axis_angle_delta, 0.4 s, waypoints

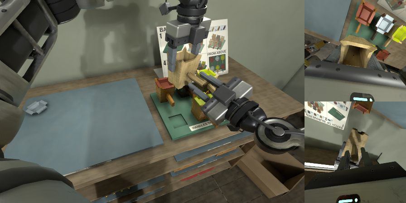R 462 63 1097, 55 83 -2, -69 45 -56, 34. L 505 127 1115, 0 0 -100, 83 -55 0, 71. Base. Head 26 45. Camera 113 36 1338, 63 32 -71, 45 -90 0

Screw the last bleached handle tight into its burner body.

right position: 0.0 -0.1 0.0; rotation: -0.62 -0.78 -0.01 2.8; gripper: 0.0
left position: 0.0 0.0 0.1; gripper: 6.1
base: 0.0 0.0 0.0
